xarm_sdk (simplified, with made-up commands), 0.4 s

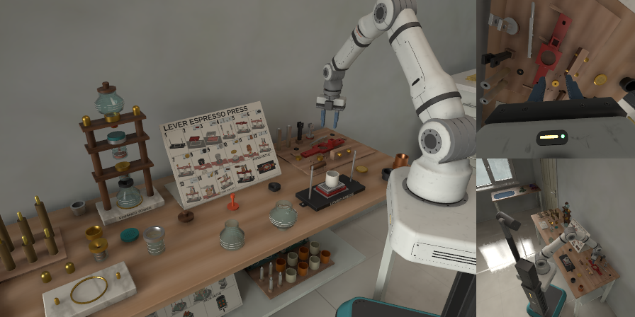R 393 -465 137, -1 0 -100, -99 15 1, 40. Base. Camera 308 952 717, 29 -83 -47, -95 -32 -2
arm.set_servo_cartesian([393.2, -465.1, 137.5, 179.4, -0.1, -98.9])
arm.set_gripper_position(311)
base.move(0.0, 0.0, 0.0)

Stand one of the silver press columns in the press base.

arm.set_servo_cartesian([495.7, -451.1, 141.6, 179.7, 0.0, -98.9])
